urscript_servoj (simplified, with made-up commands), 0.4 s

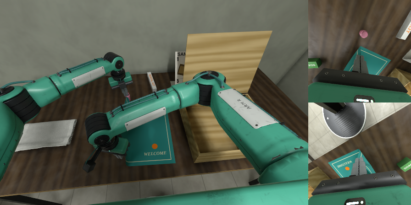R joints 77 -1 -98 108 77 -92 -52, 355 108 128, -1 -10 -99, 32 94 -10, 1. L joints 76 22 -84 71 81 -81 63, 701 97 129, 1 -10 -99, 26 -96 10, 1. Torso joints 699. Base. Head -6 49. Camera 134 -7 687, 65 -7 -75, -10 -100 0
right: servoj([1.3384, -0.0130, -1.7142, 1.8786, 1.3435, -1.6048, -0.9013])
right: rq_move(252)
left: servoj([1.3220, 0.3864, -1.4664, 1.2415, 1.4108, -1.4201, 1.1051])
left: rq_move(253)
set_torso([0.699])
set_base([0.000, 0.000, 0.0000])
set_head([-0.0991, 0.8484])

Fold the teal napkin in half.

right: servoj([1.3823, 0.0559, -1.7319, 1.9632, 1.3946, -1.6370, -1.1467])
right: rq_move(255)
left: servoj([1.3304, 0.3308, -1.4598, 1.2227, 1.4459, -1.3893, 0.8730])
left: rq_move(255)
set_torso([0.700])
set_base([0.000, 0.000, -0.0002])
